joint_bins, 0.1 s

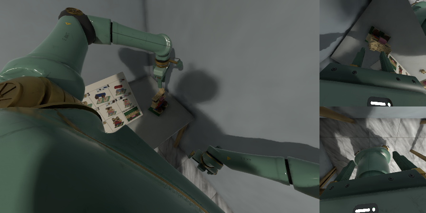R joints 78 8 -136 93 -133 53 -90, 321 -69 708, 0 0 -100, 0 -100 0, 110. L joints 105 57 -115 97 118 -86 -8, 479 341 965, 0 0 -100, -95 -32 0, 43. Torso joints 364. Base. Head 40 54. Camera 113 47 1390, 44 37 -81, 64 -77 0

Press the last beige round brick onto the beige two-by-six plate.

128 128 128 129 127 128 129 255 129 129 128 130 128 128 129 100 128 126 127 130 128 128
